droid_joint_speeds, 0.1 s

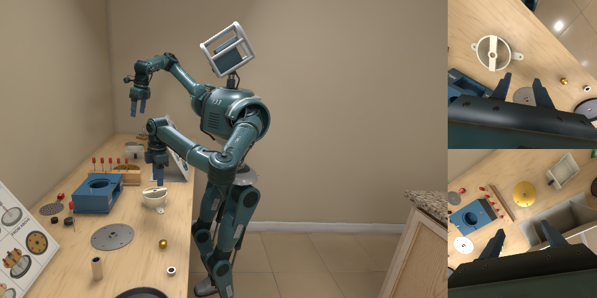R joints 142 43 -123 113 -64 84 -86, 407 -209 330, 12 -10 -99, -59 -81 1, 76. L joints 68 46 -67 117 -101 103 -108, 396 177 156, 0 0 -100, -8 100 0, 45. Torso joints 487. Base. Camera 583 1051 606, -44 -84 -33, -90 43 8

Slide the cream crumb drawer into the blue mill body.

[-0.43, 0.55, -0.02, 0.40, -0.87, 0.05, 1.05, 0.66, 0.20, -0.71, -0.29, -0.41, -0.07, -0.03, 0.32, 0.70, 0.012, 0.000, 0.000, 0.00]
